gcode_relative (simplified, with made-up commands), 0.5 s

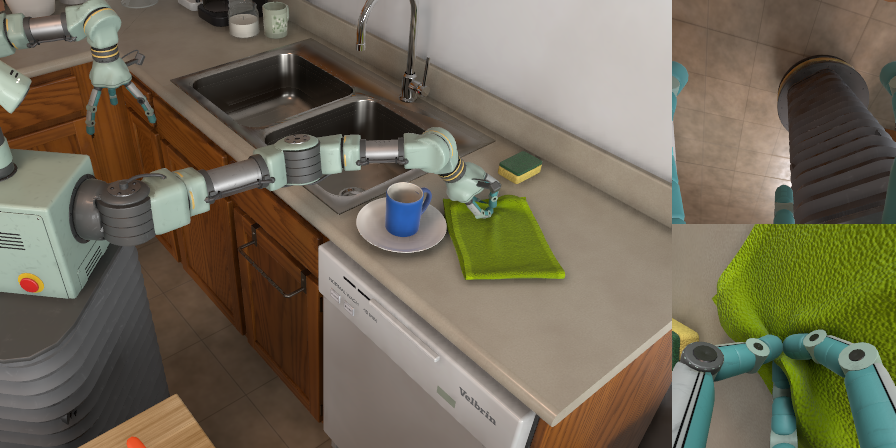R 394 -909 18, 25 -60 -75, -29 70 -66, 3, tips 0 -10 144, 8 3 143, -9 5 144. L 489 -14 130, 0 0 -100, 0 -100 0, 142, tips 0 82 147, 71 -41 147, -71 -41 147. Camera -857 -703 936, 78 9 -62, 12 -99 1

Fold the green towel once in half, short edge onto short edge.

T1 G91 G1 X-2.2 Y-0.5 Z11.4 A0.0 B0.0 C0.0 S15.8
